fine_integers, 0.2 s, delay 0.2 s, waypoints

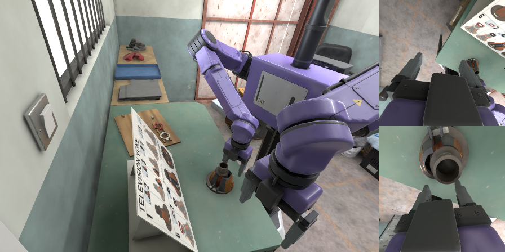R 331 37 49, 0 0 -100, 31 -95 0, 62. L 550 300 281, 0 0 -100, 0 -100 0, 94. Base. Camera 813 385 638, -48 -66 -58, -84 54 7
33065,3711,4900,31028,4911,4,6205,55018,30004,28088,31414,4,-2,9400,0,0,0

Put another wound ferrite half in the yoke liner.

33401,3569,4978,31054,4886,-45,9400,55021,29985,28091,31416,4,-1,9400,3,2,-1
